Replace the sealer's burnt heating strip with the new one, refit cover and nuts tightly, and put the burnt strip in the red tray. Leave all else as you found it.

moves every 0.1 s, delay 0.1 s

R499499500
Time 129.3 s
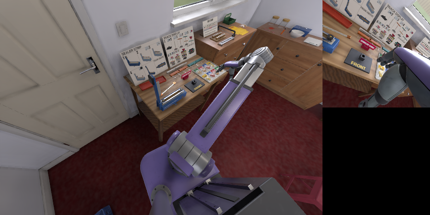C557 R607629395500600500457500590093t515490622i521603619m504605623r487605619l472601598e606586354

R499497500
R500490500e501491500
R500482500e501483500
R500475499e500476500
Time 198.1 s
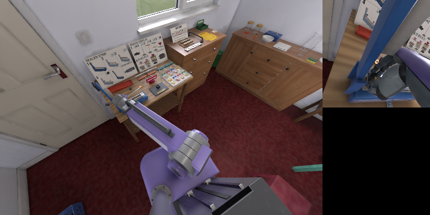C557 R415687379488599501470495595018t517530621i523563622m506564622r492530575l483531567e452634337

R501499503500455501500t499519493i499491498m500490496r500499496
R501498503500456501500t498517494i500492498m500491497r500499496l501500496
R501498503500456501500t497515495i500493499m500493498r500499496
R501499503500460502500t498509497i500496499m500496499r500500498
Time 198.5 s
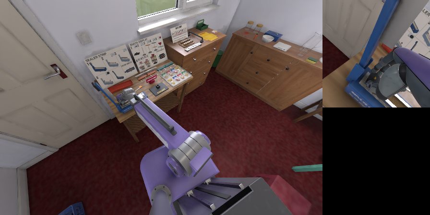C557 R415686379490599494420496560018t518530621i523563622m506564622r492529571l483530562e461634349

R500499503499469502500t500502500i499500500m500499500r500500501l500500502
R500499502499483501500t500500499i499501500m500501500r500501502
R501499502500500500500t499500500i499501500
R501499501500517500500i500501500m500502500r500500501l500500501
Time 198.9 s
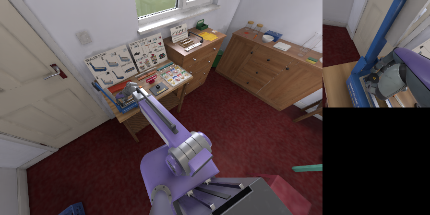C557 R415686379493599490402495522021t520528622i523564623m506564622r492529571l483530562e461635361

R501499500500533500500t498500500i500501500
R501500499500543500500t498497500i500504500m500504500
R501500498500547500500t498496499i500506500m500505500r500501502l500500503
R501499498501547500500t497495499i500506500m500505500r500501503
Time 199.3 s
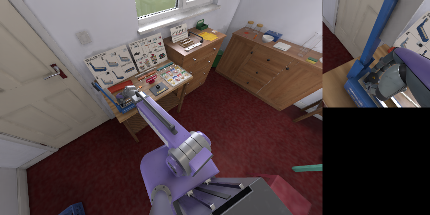C557 R415687379490599493418496557025t518526622i523566623m506566622r492529572l483530562e461634351

R500498498501546500500t498498500i501503500
R500498499501546500500t498504500i501497500m501497500r499501504l499502506
R500498500502545500500l499502506
R501498500502539499500t500505500i500496500
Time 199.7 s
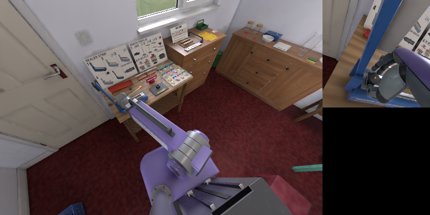C557 R415687379487599500469496595032t515523622i524571623m506571622r492530576l483530566e452634337

R501498500501526499500t500504500i500496500m500497500
Rt500501500i499500500m499500500
R501500501500496499500t501509498i499497499m499497499r500500497l501500499
R501500501500482499500t503518494i499493498m499492497r500499496l501499497
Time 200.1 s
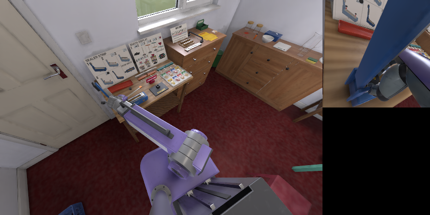C557 R415686379488599506508495600024t514527622i524566623m506566622r491531578l482532570e443634333

R501500501500469500500t503524491i499489498m500489496l502499496
R501500501500460500500t503524490i499490498m500490496r500499496l502499496
R502499501500456500500t502524490i499490497m500488495r500499496l502500496
R501499502500455501500t501524491m500488496r500499496l501499496
